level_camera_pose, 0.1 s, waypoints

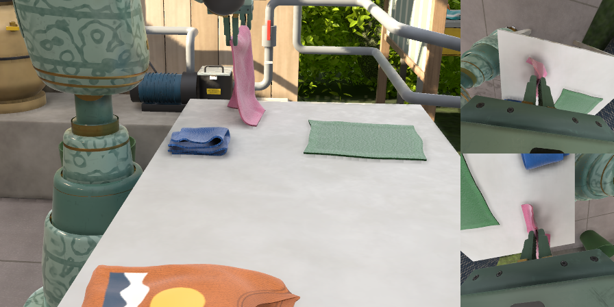R 5 247 1589, 4 99 10, -99 3 13, 7. L 46 239 1808, -2 99 -12, 99 0 -12, 6. Base. Camera 1269, 0 33 94, 100 0 0
R501562647504599510401503513007 L511560702498599488599500488006 B500500500

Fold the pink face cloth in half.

R506554642509599509402507517008 L516553698498599483599500489008
